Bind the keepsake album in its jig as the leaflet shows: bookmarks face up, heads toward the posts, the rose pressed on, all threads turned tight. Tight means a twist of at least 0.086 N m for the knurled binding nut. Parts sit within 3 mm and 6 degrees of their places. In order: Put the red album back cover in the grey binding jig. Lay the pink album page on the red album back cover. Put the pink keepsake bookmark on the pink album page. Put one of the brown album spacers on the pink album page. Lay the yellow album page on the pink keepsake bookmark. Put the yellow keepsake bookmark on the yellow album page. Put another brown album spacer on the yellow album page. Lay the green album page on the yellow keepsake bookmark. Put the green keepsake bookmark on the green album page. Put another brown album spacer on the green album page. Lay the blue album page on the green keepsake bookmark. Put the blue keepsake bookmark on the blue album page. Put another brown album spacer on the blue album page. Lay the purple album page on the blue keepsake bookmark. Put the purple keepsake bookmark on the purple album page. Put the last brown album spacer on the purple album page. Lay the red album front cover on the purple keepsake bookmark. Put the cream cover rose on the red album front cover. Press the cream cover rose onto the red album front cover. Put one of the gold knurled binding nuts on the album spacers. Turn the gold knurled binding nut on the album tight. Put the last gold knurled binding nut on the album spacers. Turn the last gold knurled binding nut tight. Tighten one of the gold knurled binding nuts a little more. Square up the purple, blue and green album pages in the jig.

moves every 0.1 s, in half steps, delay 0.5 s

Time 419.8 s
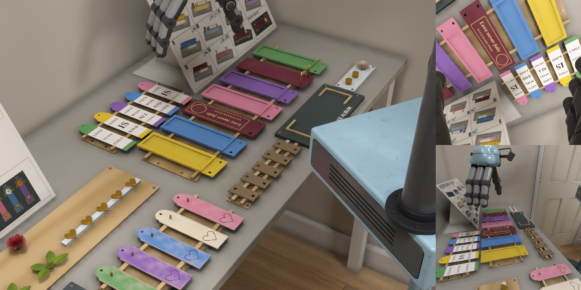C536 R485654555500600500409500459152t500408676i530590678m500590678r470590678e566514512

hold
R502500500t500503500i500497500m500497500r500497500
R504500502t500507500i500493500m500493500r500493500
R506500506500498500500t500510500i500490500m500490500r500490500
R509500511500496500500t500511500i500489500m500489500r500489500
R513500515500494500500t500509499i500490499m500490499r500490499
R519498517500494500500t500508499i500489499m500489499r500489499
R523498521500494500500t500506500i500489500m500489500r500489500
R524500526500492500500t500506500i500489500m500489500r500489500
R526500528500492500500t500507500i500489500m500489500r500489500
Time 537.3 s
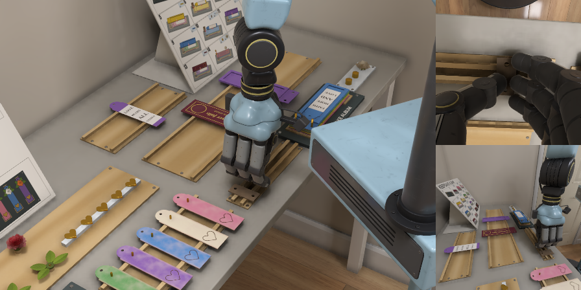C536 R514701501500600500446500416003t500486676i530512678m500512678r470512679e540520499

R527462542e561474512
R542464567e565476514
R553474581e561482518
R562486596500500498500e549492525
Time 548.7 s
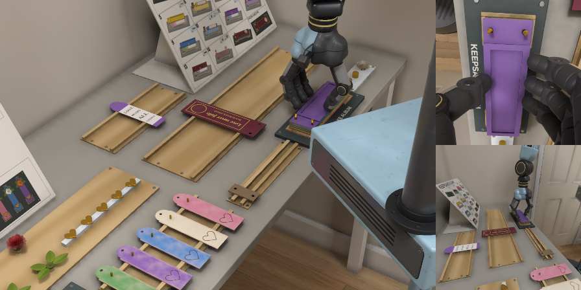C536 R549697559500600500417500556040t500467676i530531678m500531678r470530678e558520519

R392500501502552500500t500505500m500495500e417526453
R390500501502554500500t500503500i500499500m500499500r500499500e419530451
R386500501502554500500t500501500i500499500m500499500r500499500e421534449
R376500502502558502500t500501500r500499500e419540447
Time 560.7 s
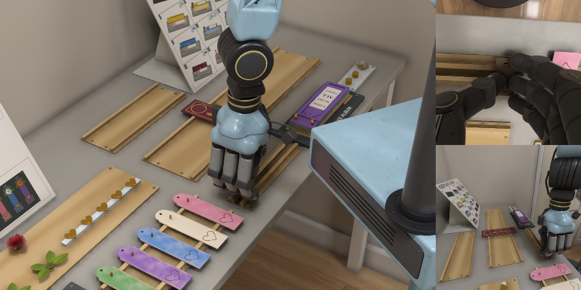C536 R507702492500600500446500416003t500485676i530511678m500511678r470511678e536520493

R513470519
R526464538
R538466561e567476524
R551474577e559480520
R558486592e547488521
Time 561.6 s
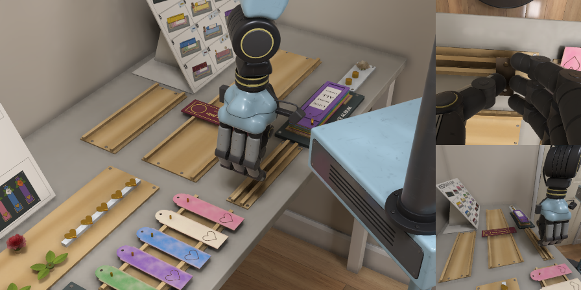C536 R514693502500600500446500416003t500485676i530511678m500511678r470511678e552514498

R560500594
R551504577
R538506561
R522506535
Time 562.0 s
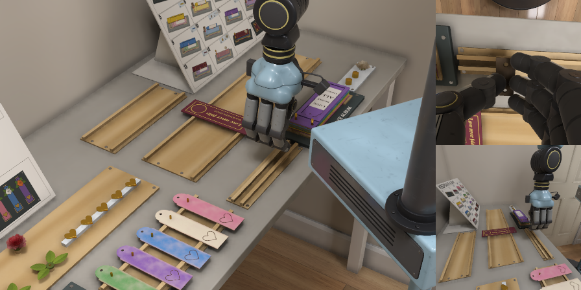C536 R526692520500600499446499416003t500485676i530511678m500511678r470511678e558513503

R509504517
R504502506
hold
hold
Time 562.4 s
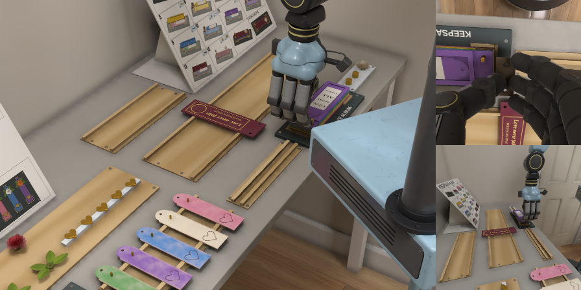C536 R540693541500600499446499416003t500485676i530511678m500511678r470511678e568515514

hold
hold
R500500498500498500500
R500504498
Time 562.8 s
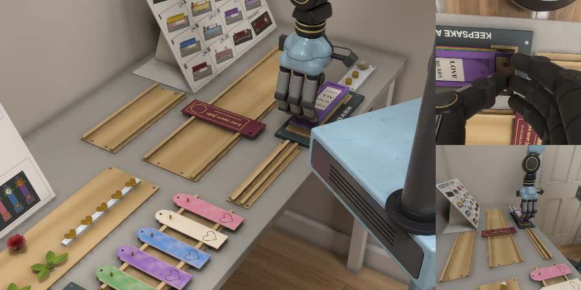C536 R542693545500600500446500416003t500485676i530511678m500511678r470511678e568515516

R500506498
R500508500
R500508500
R500510500
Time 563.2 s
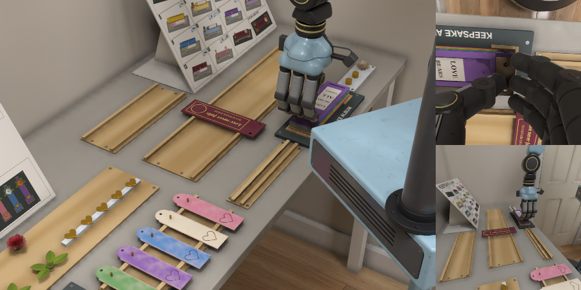C536 R542693545500600500446500416003t500485676i530511678m500511678r470511678e568515516

R500510500
R500510500
R500508500
R500506500
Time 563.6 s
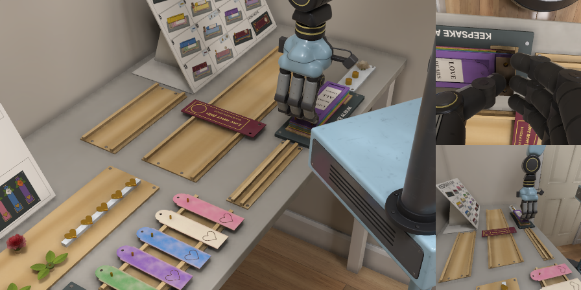C536 R542695545500600500447500415003t500485676i530511678m500511678r470511678e567516517

hold
hold
hold
hold
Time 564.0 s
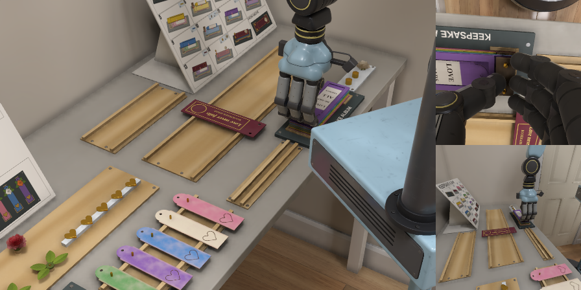C536 R542697545500600500447500415003t500485676i530511678m500511678r470511678e566517518

Rt500506498i500497499m500497499r500497499
R500500502t500502499i500500499m500500499r500500499
R502498502t500498500i500504500m500504500r500504500
R500496502t500499500i500503499m500503500r500503500
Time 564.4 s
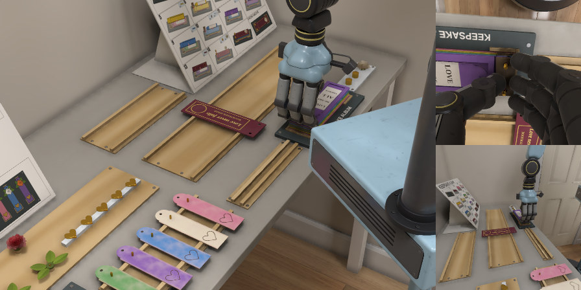C536 R542698545500600500447500415003t500485676i530511678m500511678r470511678e565518519

R492494501t500495501i500506500m500506501r500506501
R480496503t500492500i500508500m500508500r500508500
R457498509t500489500i500511500m500510500r500510500
R433500514t500488500i500512500m500511500r500511500
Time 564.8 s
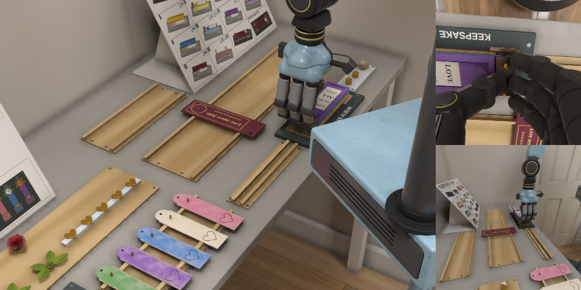C536 R542697545500600500447500415003t500485676i530511678m500511678r470512677e565518519

R413500521t500487500i500512500m500512500r500512500
R402500522
R398502522t500494500
R401502520500502500500
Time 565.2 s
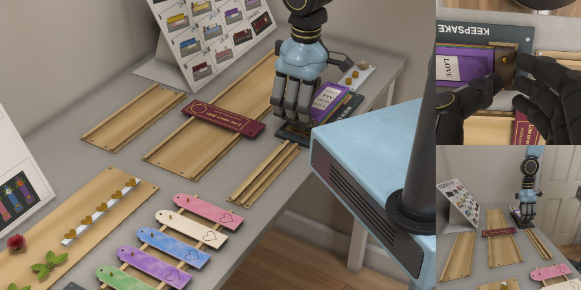C536 R537697546500600500447500415018t500478676i530520678m500520678r470520678e563518518

R415506519e448524499
R433508516e456522499
R457508509e474516502
R480508505e490510505
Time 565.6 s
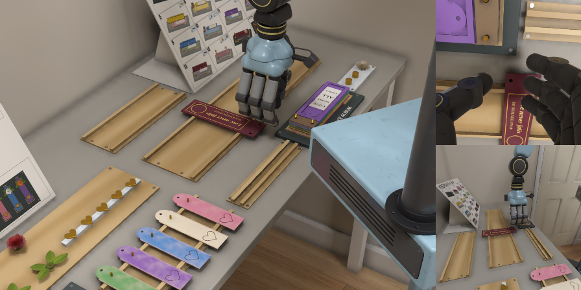C536 R520696550500600500447500415040t500467676i530531678m500530678r470531678e557521519

Re498504502
hold
hold
R502504500
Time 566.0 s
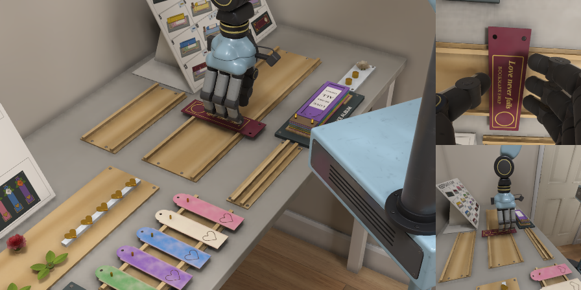C536 R503698553501600499446500416043t500466676i530532678m500532678r470532678e545527520

R502512500
R502518502502500500500
R500522502t500502500i500499500m500499500r500499500
R500520500t500505500i500495500m500495500r500495500
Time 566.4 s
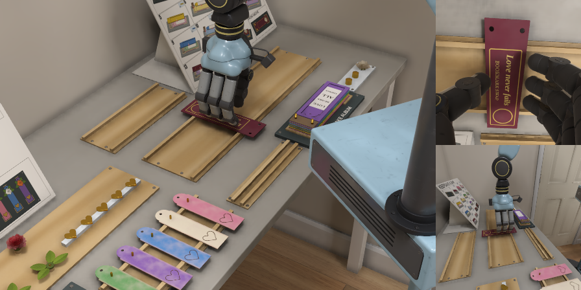C536 R502699554500600500446500416043t500466676i530532678m500532678r470532678e545527520

R500514500t500509500i500492500m500492500r500492500
R502506500t500503500i500494500m500494500r500494500
R500502500t500504499i500499500m500499500r500499500
Rt500507498i500498499m500498499r500498499
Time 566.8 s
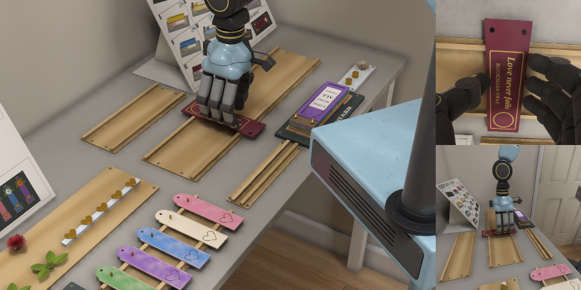C536 R502702554500600500446501416043t500466676i530532678m500532678r470532678e543529521

Rt500511497i500496499m500496499r500497499
R500498500t500510497
R500492500
R500488500
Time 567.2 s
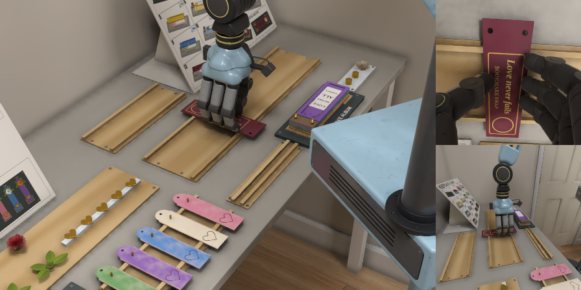C536 R502704554500600501446501416033t500470676i530526678m500526678r470526678e542530522

R500486500
hold
hold
hold
R502490500
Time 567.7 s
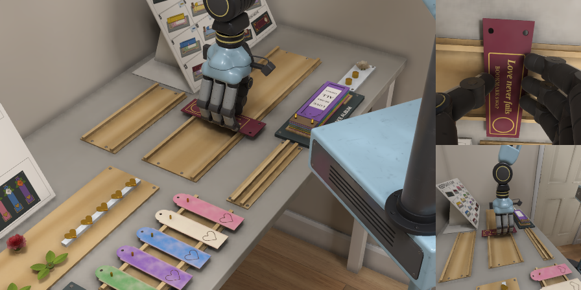C536 R502703554500600501446501416033t500471676i530527678m500527678r470527678e542530522

R506478500500502500500
R518466501500516500500
R532462504500532500500
R554462505500550500500
R572468508500566500500
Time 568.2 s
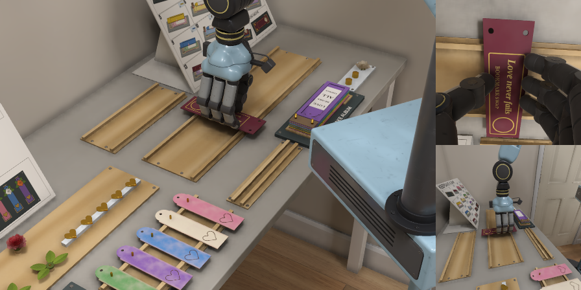C536 R502702554500600501446501416033t500471676i530527678m500527678r470527678e543529521

R584482509500578500500
R591494512498586500500
R597500512498592500500
R597500512500592500500
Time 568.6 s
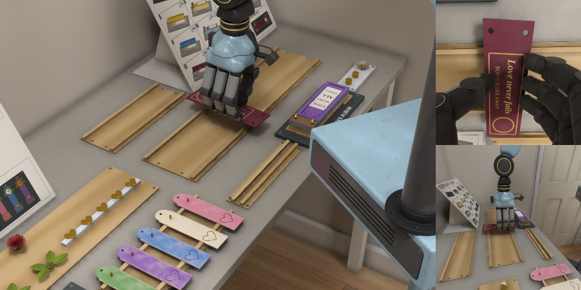C536 R507694554500600501433501426033t500471676i530527678m500527678r470527678e549523516

R592500510500586498500
R583500511500578498500e508494499
R570506508500566498500e504498502
R554508505500550498500e503502508
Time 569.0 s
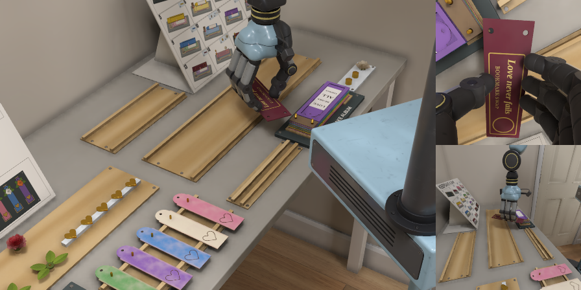C536 R525691557500600500403500475033t500471676i530527678m500527678r470527678e556519513

R532510502500530498500e499504508
R516506503500514500500e496504506
Re496504502
hold
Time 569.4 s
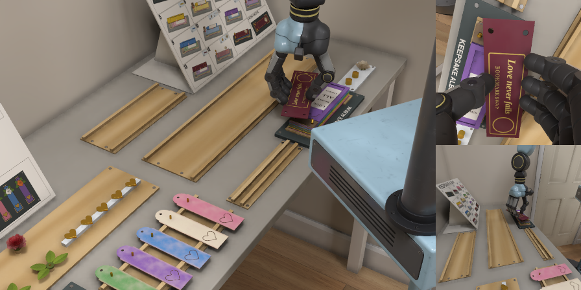C536 R542691559499600500405499530033t500471676i530527678m500527678r470527678e559517513

hold
R500500500
hold
hold
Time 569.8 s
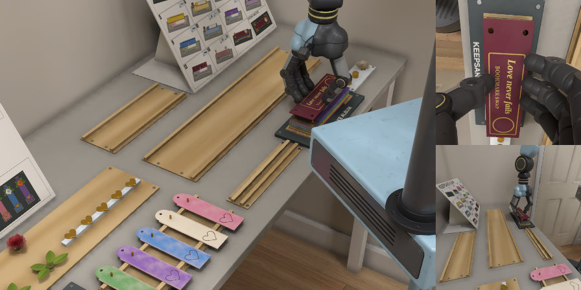C536 R550693560500600500416500554033t500471676i530527678m500527678r470527678e560518515

R500500498500502498500
R500502498
R500504498
R502508500
R502510500
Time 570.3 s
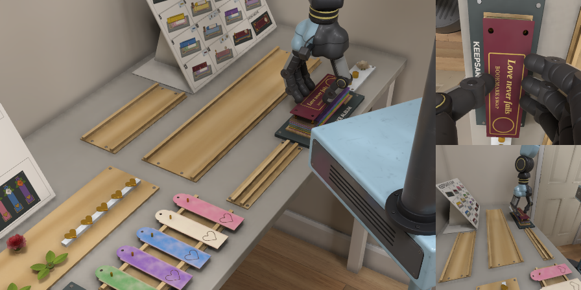C536 R550693560500600500415500553033t500471676i530527678m500527678r470527678e559518515

R500512500
R500512500
R500510500
R500506500
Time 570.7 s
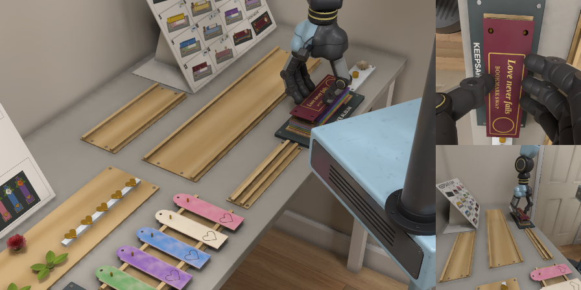C536 R550694559500600500416500554033t500471676i530527678m500527678r470527678e558518515

Rt500506498i500497499m500497499r500498499
R502500500t500501499i500501499m500501499r500501499
Rt500497500i500503500m500503500r500503500
Rt500496500i500503500m500503500r500503500
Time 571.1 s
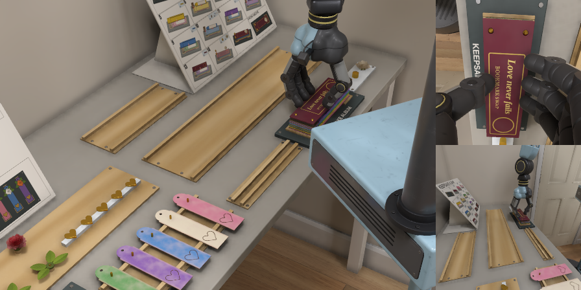C536 R550696559501600500416501554033t500471676i530527678m500527678r470527678e558520517

hold
hold
Ri500502500m500501500r500502501
Rt500491504i500513503m500509503r500515504
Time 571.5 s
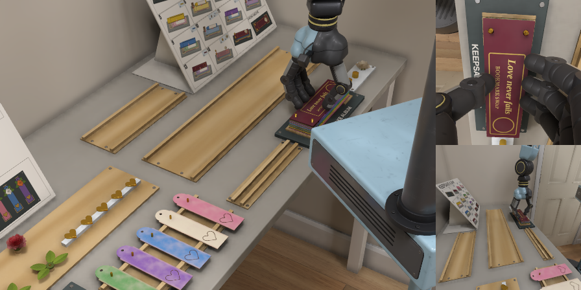C536 R550697559500600500416501554033t500471676i530528678m500528678r470528677e558520518

Rt500471506i500545503m500528505r500544503
Rt500453504i500566495m500545503r500568494
Rt500449498i500571483m500546499r500570483
Rt500464495i500549481m500535495r500548481
Rt500481495i500526486m500520495r500523487
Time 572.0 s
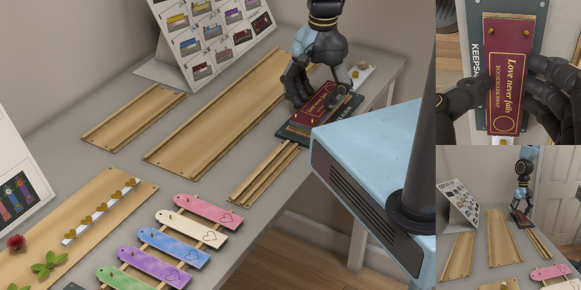C536 R550697559500600500416500554039t500468676i530530678m500530678r470530678e558520518

Rt500488496i500515489r500515488
Rt500493497i500510492r500511491
Rt500498499m500499500
R500494500t500505499m500495500
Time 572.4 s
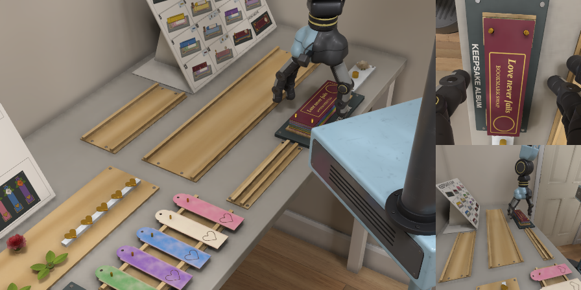C536 R550697559500600500416500554131t500422681i530601673m500577682r470602673e558520518

R500488500t500508500m500491500
R502486502t500510500m500490500
R504486504t500510499m500489499
R505492508t500509500m500489500
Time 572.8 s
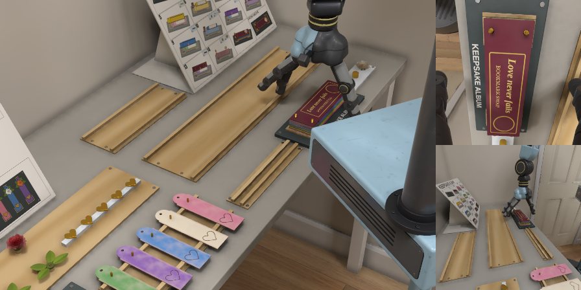C536 R550697559500600500416500554152t500407676i530621660m500590678r470621660e558520518

R507498510t500507500m500489500
R511500517t500506500m500489500
R513500519502500502500t500506499m500489500
R515500521t500507499m500489500
